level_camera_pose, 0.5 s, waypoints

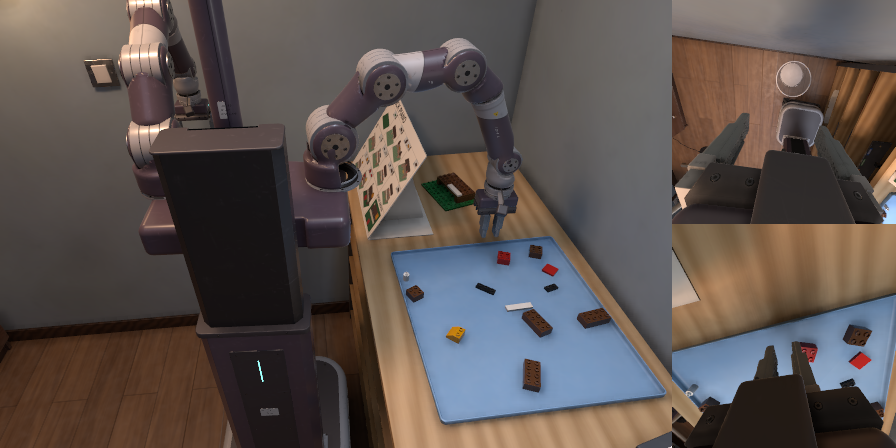R 379 810 985, 0 100 0, 100 0 3, 23. L -452 690 1332, 0 100 0, 100 0 3, 94. Base. Camera 886, -2 62 79, 100 4 0
R595702496500600500600500503023 L387672583500600500600500503094 B500500500

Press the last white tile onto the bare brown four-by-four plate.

R597703479500600500585500448023
